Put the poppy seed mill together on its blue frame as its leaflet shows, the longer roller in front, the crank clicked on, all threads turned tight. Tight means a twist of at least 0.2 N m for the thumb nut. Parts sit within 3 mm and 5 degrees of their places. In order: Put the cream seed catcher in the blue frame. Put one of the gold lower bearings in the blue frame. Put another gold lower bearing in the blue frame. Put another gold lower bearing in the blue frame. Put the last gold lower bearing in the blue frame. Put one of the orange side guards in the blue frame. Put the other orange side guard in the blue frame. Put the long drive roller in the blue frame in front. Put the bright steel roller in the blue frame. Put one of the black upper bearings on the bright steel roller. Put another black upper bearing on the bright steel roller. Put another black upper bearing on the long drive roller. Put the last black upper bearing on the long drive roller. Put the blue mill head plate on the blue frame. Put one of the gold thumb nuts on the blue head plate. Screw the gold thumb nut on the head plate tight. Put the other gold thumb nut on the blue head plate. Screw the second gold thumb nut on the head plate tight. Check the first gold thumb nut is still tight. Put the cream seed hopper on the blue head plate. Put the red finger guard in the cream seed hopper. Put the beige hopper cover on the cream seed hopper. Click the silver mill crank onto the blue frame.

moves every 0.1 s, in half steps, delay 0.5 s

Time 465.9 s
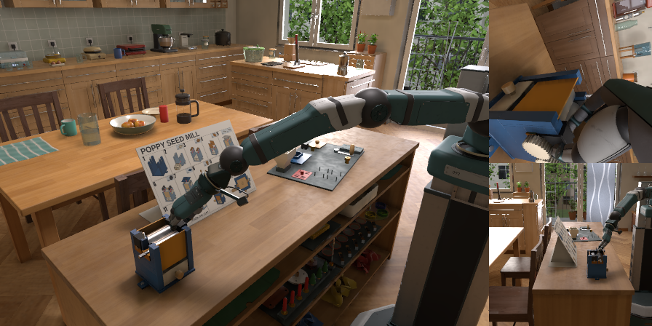C525 R458634440464585539427501432009t515531625i515564625m507545562e578557452

Rt500503499i500497499
Rt500499500i500501500
Rt500497500i500503500
Rt500495500i500505500
Rt501493500i500506500m500499505
Rt501493500i500502500m500498507
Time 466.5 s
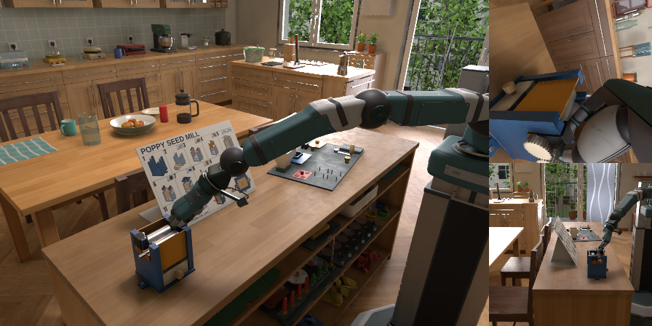C525 R458635440464585539427501432009t514531624i515564625m507545562e578558452

Rt501497500m499499508
R500496500t501500500m499500506
R500482500t500501500m500500502
R500464500t500501500m500500502
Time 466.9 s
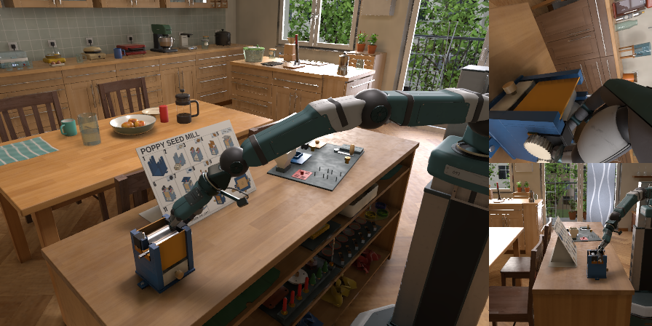C525 R458635440464585539427501432013t514528624i515567625m507545562e578558452

R500448500m500500502
R500440500
R500446500
R500460500m500500501
